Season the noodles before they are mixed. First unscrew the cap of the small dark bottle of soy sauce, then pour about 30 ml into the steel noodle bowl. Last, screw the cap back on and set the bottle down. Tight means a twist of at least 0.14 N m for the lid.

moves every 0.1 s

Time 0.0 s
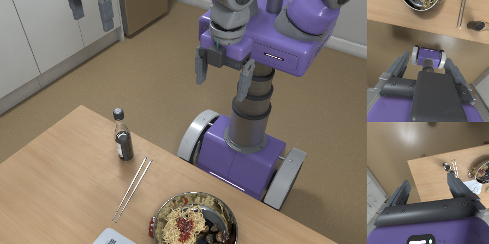C545 R449602439500600500584500445094e487528502 L528617394500600500416500555094e583525433

hold
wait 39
R503501497500504500460 L494506501498502503500
R507502493500508500500 L488513502496504506500
R511503489500512500500 L481521505494506509500
R513503487500516500500 L474526506493507512500
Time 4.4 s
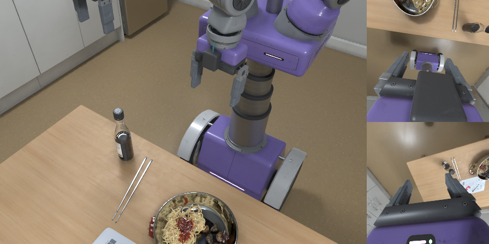C545 R452603437500600500577500436077e488528501 L523622394492600495420497559094e582525433

R514504485500518500500 L470530507491507514500
R515504484500518500500 L470531508491508515500
R515504484500519500500 L470531509490508515500
R515504484500519500500 L470530509490507515500
R515504484500519500500 L470530510490507514500
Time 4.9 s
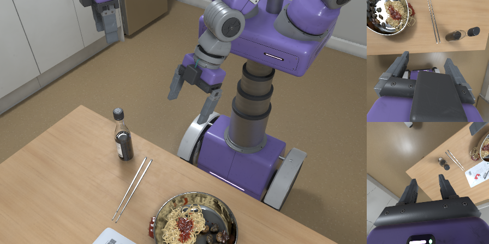C545 R461605428500600500547500412054e491528493 L505640399462590479432488572094e568531435

R516504484500519500500 L471529509489507514500
R515504484500518500500 L471528509488507514500
R515504485500518500500 L472527510488507514500
R515504485499519500500 L473526510488507514500
R515504484499519500500 L475525510488506513500
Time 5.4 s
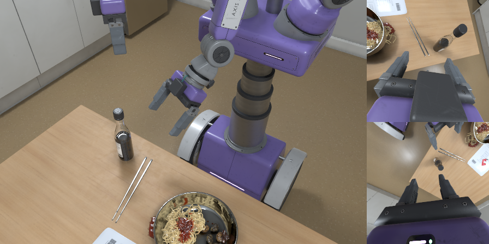C545 R469607420500600500517500401054e495529488 L491654404440574469444489582094e550543445

R516505484500519500500 L475525511487505513500
R516504484500519500500 L475525512487506514500
R515504484500519500500 L477523512487505513500
R515504484500518500500 L480521511488504512500
R516504485500518500500 L484516510491503510500
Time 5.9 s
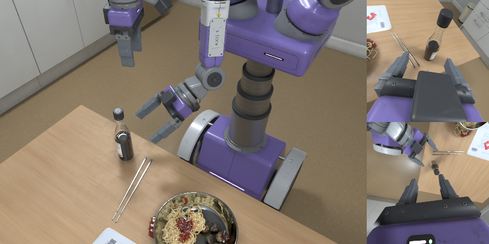C545 R477609412500600500482500402054e499531480 L479667410422550461454498589094e533567455

R515504484500519500500 L490511507494502507500
R515504484500519500500 L495505504497501504500
R515504484500519500500
R515504485500518500500
R514504486500516500500
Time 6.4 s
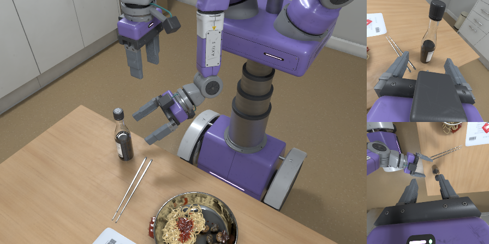C545 R486611403500600500449500414054e505534473 L476670412419542460456500590094e531574457

R511503489499513500500 L500501500
R507502493499509500500
R503501497500505500500
hold
hold
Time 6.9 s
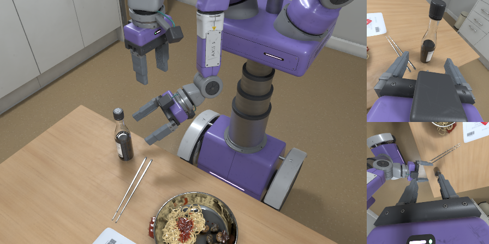C545 R489612400500600500436500423054e508535470 L476670412419542460456500590094e531574457

R500500500
hold
hold
hold
hold
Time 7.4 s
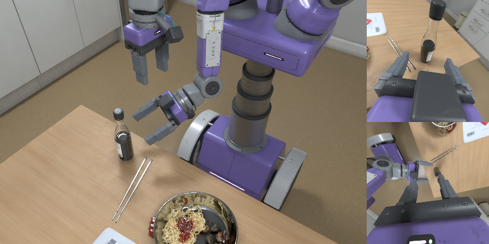C545 R489612400500600500437500423054e508535470 L476670412419542460456500590094e531574457

L493504497
L486509493
L479513489
L475515487
L474513487
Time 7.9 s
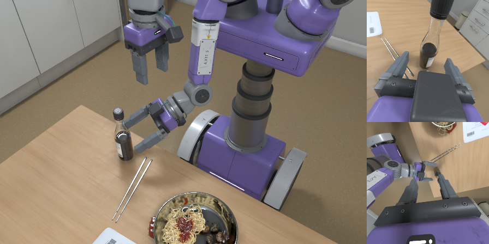C545 R489612400500600500437500423054e508535470 L467675407419542460456500590094e531581454

L476510489500500500474
L480507491
L484505492
L491502495
hold
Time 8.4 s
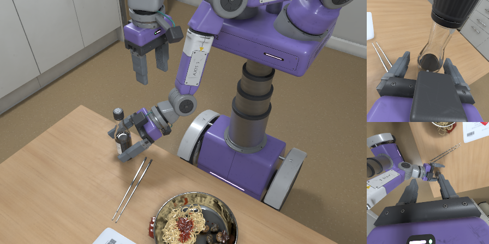C545 R489612400500600500437500423054e508535470 L458679402419542460456500590082e531588451

hold
hold
hold
hold
hold
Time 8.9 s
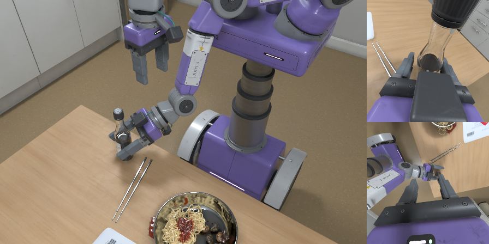C545 R489612400500600500437500423054e508535470 L458678402419542460456500590068e531588451

hold
L500500500500500500460
L500500500500500500460
L500500500500500500460
L500500500500500500460
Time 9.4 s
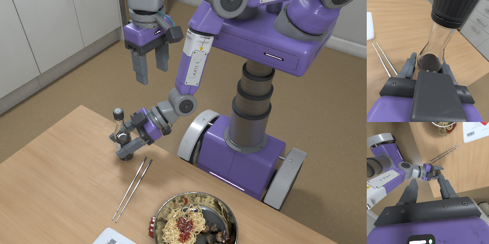C545 R489612400500600500437500423054e508535470 L458678402419542460456500590050e531588451

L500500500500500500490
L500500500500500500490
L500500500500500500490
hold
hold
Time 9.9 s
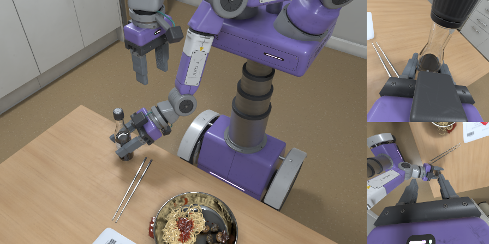C545 R489612400500600500437500423054e508535470 L458678402419542460456500590050e531588451

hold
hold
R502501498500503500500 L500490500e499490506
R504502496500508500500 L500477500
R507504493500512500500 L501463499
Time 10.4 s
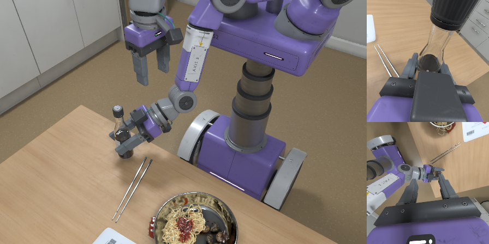C545 R490613399500600500432500426054e508535469 L458674402418542460456500590051e531584453

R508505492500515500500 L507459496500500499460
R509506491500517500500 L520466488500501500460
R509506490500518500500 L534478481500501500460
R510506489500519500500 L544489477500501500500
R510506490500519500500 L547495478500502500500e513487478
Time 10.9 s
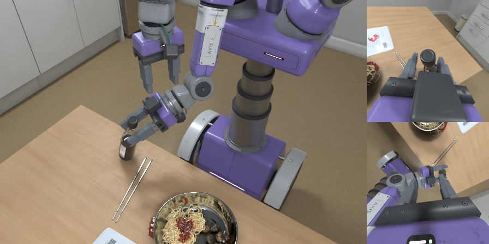C545 R495616394500600500411500455054e513540464 L474658394418542461457500590051e538565444

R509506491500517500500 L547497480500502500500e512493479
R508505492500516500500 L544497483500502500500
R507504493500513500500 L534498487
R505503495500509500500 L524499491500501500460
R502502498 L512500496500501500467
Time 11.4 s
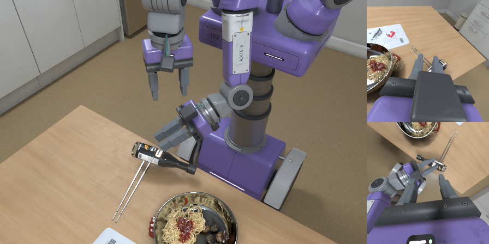C545 R499618390500600500403500476054e516542461 L492657388417542464460500592019e543563437

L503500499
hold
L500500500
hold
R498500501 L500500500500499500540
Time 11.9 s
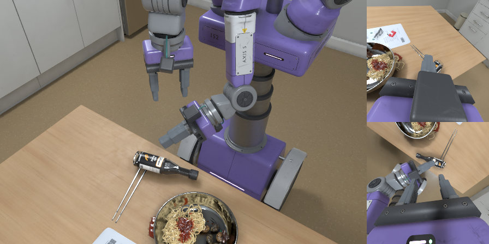C545 R499619390500600500403500477054e516542461 L493657388417542464460500592000e543563436

R492499507 L500501500502497498540
R485498513 L501501499503493496540
R476497521 L501502498504489494540
R469496527 L501503499506486493540
R464495530 L503503498507484492540
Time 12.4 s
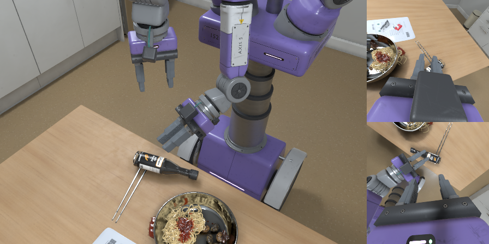C545 R489617399500600500403500477054e511537467 L494658387427551455447498585028e542559441

R463495531 L503503498507484492540
R463495532 L503503499507484491540
R463495531 L503503499508484491538
R465495530 L503503499508484492500
R469496527 L503503499508484493500
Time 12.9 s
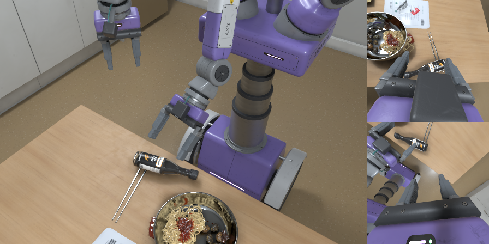C545 R469615415500600500403500477054e502532477 L495660386451568445423497564094e540554450

R476497520 L503503499508484493500
R484498513 L503503500509484494500
R492499506 L503503501510484495500
L503503501510484495500
R500500500 L503503501510484495500
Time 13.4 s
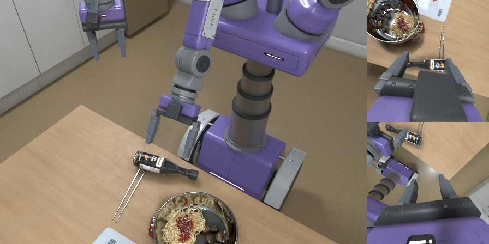C545 R461614421500600500403500477054e499531481 L497661386475581447407496538094e537556458

L503503501510484496500
L503503501510484497500
L503502502510484498500
L502502502511484498500
L502502502511484499500
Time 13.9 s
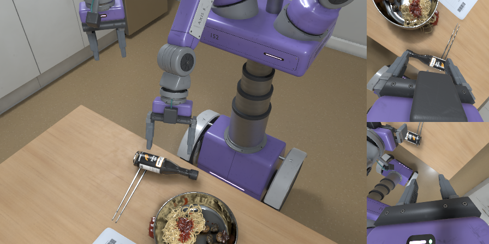C545 R461614421500600500403500477054e499531481 L498663387494591460400496507094e534561458

L502503502511484499500
L501502502511484500500
L501502502511484501500
L500502503511484502500
L500502503511484503500
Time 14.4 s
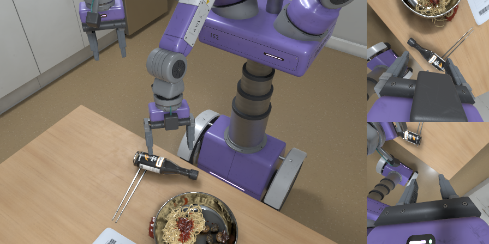C545 R461614421500600500403500477054e499531481 L499664389502598479403497476094e535565451

L499502503510484503500
L499501502510485504500
L499502503510485505500
L499502502510484505500
L498502502509484505500
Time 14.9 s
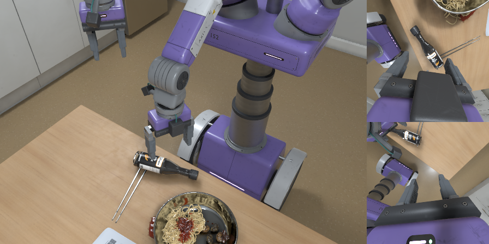C545 R461614421500600500403500477054e499531481 L498665390497600498415497448094e538567442

L497502501509484506500
L497503502509484507500
L498504501508484508500
L498504501507484508500
L497504502507484508500
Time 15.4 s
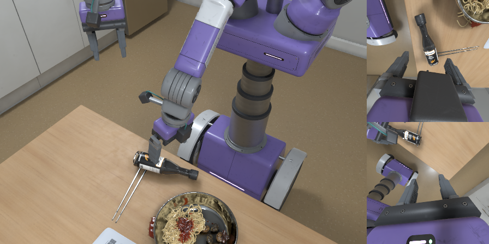C545 R461614421500600500403500477054e499531481 L497667391483598511435496424094e542567435

L497504501507484508500
L497505500507484509500
L497505500506484509500
L497504500506485509500
L497503500505487508500
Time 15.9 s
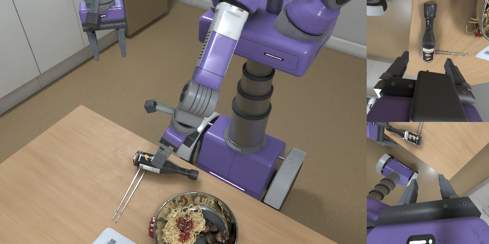C545 R461614421500600500403500477054e499531481 L495669391463592514461498408094e547565429

L499503500504489506500
L499502500503492504500
hold
hold
L499502501
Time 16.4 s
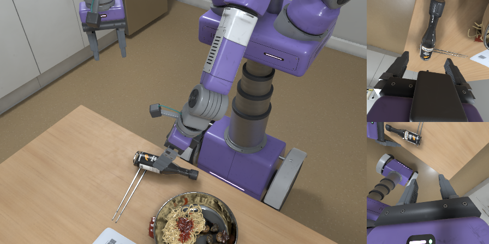C545 R461614421500600500403500477054e499531481 L494670391455589513472500404094e550564426

L495508502
L490515504
L486522505
L485527505
L487527504500500501500
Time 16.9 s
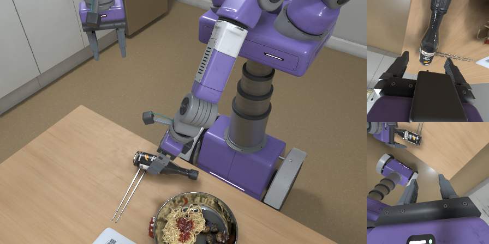C545 R461614421500600500403500477054e499531481 L488680393456589513472500404094e546576426

L490525504500500501478
L493521503
L495517501
L497510500
hold
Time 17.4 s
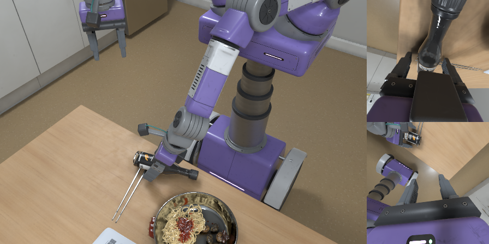C545 R461614421500600500403500477054e499531481 L485689394455588513472500404073e545584426

hold
L500499500500500500460
L500500500500500500460
L500500500500500500460
L500500500500500500460
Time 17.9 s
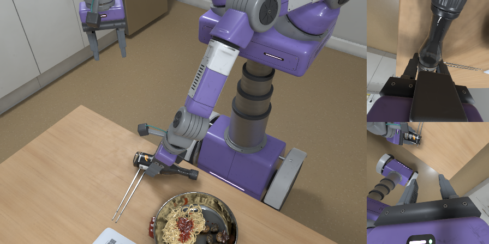C545 R461614421500600500403500477054e499531481 L485689394455588513472500404047e545584426

L500500500500500500490
L500500500500500500490
L500500500500500500490
hold
hold
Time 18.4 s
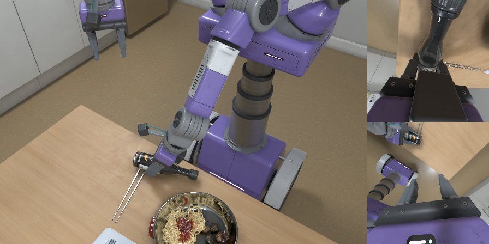C545 R461614421500600500403500477054e499531481 L485689394455588513472500404046e545584426

hold
hold
L500490500
L500478500
L500464500500501499500
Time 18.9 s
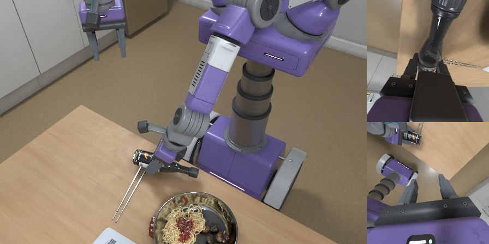C545 R461614421500600500403500477054e499531481 L485683394455588513472500404046e545576427

L502457500499504498500e497467513
L503462500496508495500e495473515
L504473500495512492500e493485517
R500500500 L505483499494514491500e492495514
L505489499494515491500
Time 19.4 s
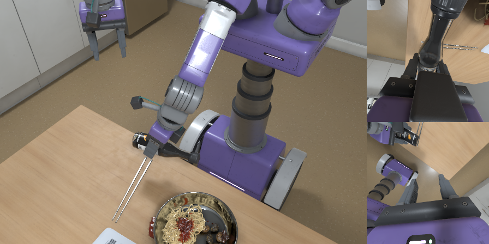C545 R461614421500600500403500477054e499531481 L487668394467593513456497410046e543568434

L505493499493515491500
L506495499493515491500
L506496499493515491500
L505497498493515492500
L504497498493515492500
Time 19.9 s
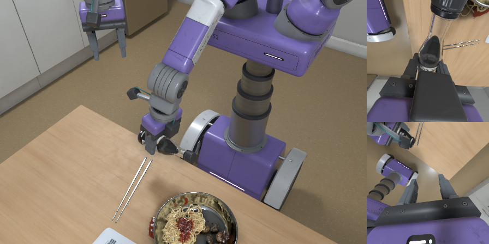C545 R461614421500600500403500477054e499531481 L490666393486599508432496427046e539570439

L505497498492515492500
L505496498491515493500
L505497498491515494500
L505498498491515495500
L504498497491515495500
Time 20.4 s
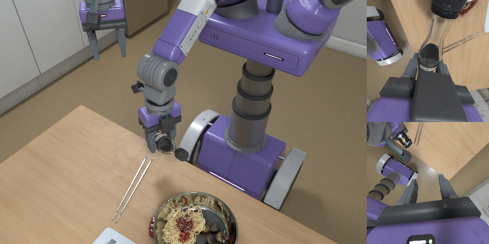C545 R461614421500600500403500477054e499531481 L493664392499600494414496450046e536570445

L503497497491515495500
L504498497491515496500
L504498497490516497500
L503497497490516497500
L502497498490515498500
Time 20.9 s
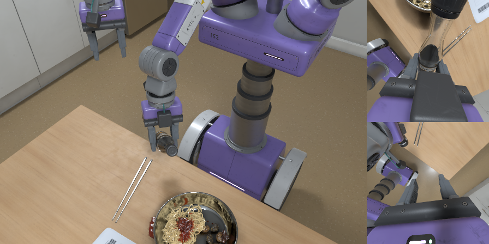C545 R461614421500600500403500477054e499531481 L494663390502597476403497478046e534567453

L502497497490515499500
L502497497490515499500
L502498497489515500500
L501498498489516500500
L501497499490516501500
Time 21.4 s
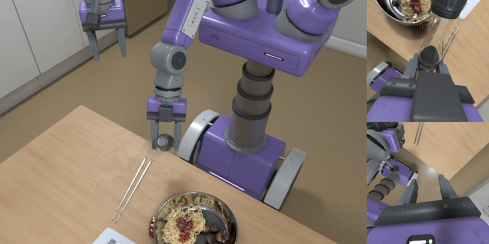C545 R461614421500600500403500477054e499531481 L495663389494590458400497508046e533562460

L501497498490515502500
L501497498490515502500
L500497498490515503500
L500497499491515504500
L501497498491515504500
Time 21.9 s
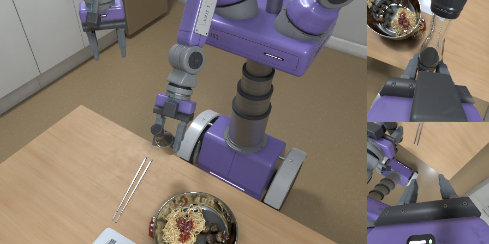C545 R461614421500600500403500477054e499531481 L496661388476581446407497536046e535557461

L500497498491516504500
L500497499491516505500
R501500499 L499497499491516506500
R507501494 L499497500492515507500
R515502487 L500496500493515507500
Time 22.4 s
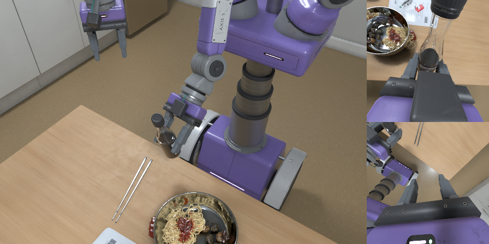C545 R462614420500600500403500477054e500531480 L496660387452568444422497563046e538555454

R524503480 L500496501493516507500
R531504474 L500497501493516508500
R535504470 L499497501493515508500
R537505469 L500497501493515508500
R537505469 L500496501493515508500
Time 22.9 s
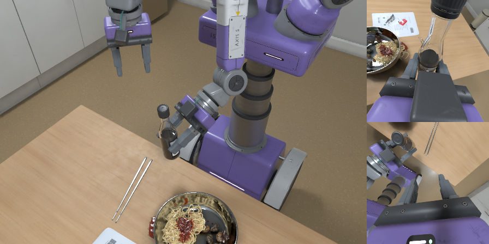C545 R479616407500600500403500477054e507534472 L495658388429552453444498583046e541558444

R537505469 L500496501494514507500
R535504470 L500497501496511506500
R532504473 L500498501497508504500
R525503479
R517502486 L500499500499501501500
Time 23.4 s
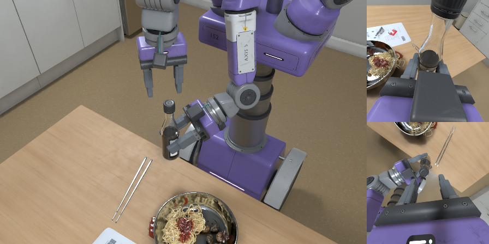C545 R497618392500600501403500477054e516541462 L496657388417543464460500592046e542563438

R508501493
hold
R500500500
hold
R500501500500500500490e496500502
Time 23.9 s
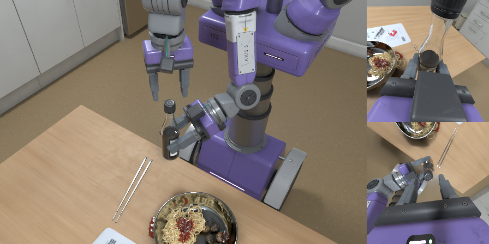C545 R499619390500600500403500477054e517542460 L496657389417542464460500592046e542563437

R500507500
R499513500
R500518499
R500520499
R500519500
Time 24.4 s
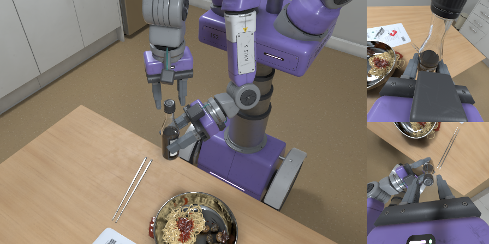C545 R499626390500600501403500477044e516545459 L495657389417542464460500592046e542563437

R500514500
R500507500
hold
hold
R500500500499500500460
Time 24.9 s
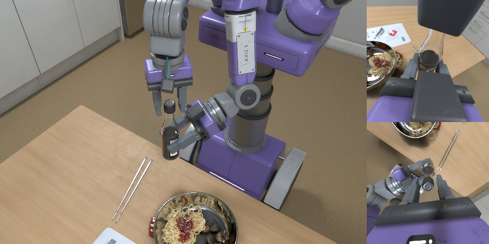C545 R499630390500600500403500477044e516546458 L495657389417542464460500592046e542563437

R500500500500500500460
R501500500500500500460
hold
R500500500500500500465
hold
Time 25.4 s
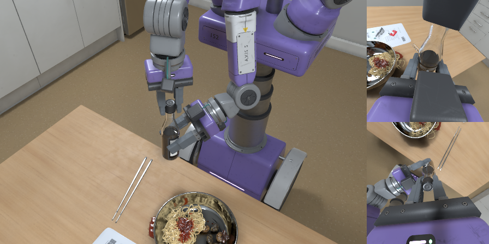C545 R499630390500600500403500477027e516546458 L496657388417542464460500592046e542563437

hold
hold
hold
hold
R500500500500486500500
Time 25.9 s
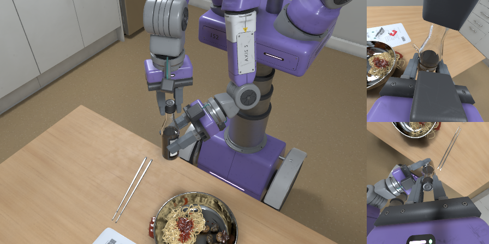C545 R499630390500600500403500477027e516546458 L496657388417542464460500592046e542563437

R500500500500470500500
R500499500500455500500
R500499500500446500500
R500499499499443500500
R500500499499442499500 L500500500500501500500
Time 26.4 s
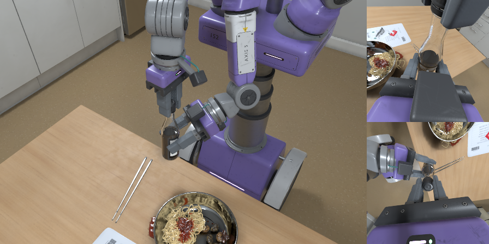C545 R499630390499600501451500413027e512547459 L496657388417542463460500592046e542563437

R500499500499442499500 L500500501
R500499499499442499500
R501499499499442499500
R501499499499442499500
R501499499499442499500
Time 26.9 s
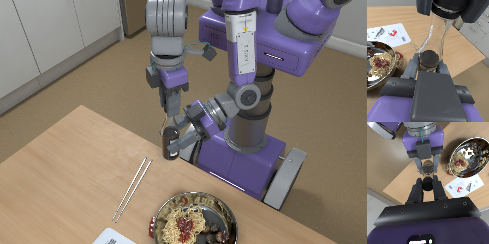C545 R499630390499600501554501416027e506548461 L496657388417542464460501592046e542563437

R501499499499442499500e486506504
R501499499499442499500
R501499499499442499500
R501499499499442498500
R501499499500442498500
